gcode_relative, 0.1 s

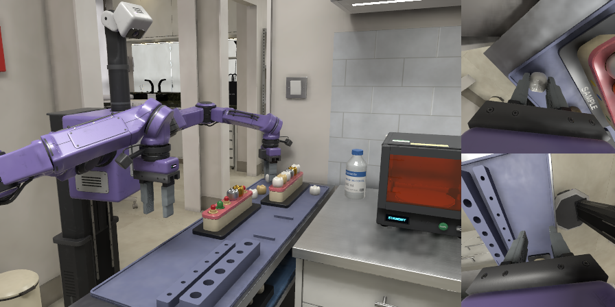R 320 -301 138, 0 0 -100, -98 18 0, 45. L 452 410 34, 0 0 -100, 56 -83 0, 35. Base. Camera 716 -1052 445, -28 94 -21, 96 28 -1

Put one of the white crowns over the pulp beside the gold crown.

T2 G91 G1 X-1.5 Y-17.3 Z8.7 A0.0 B0.0 C2.4 S25.0
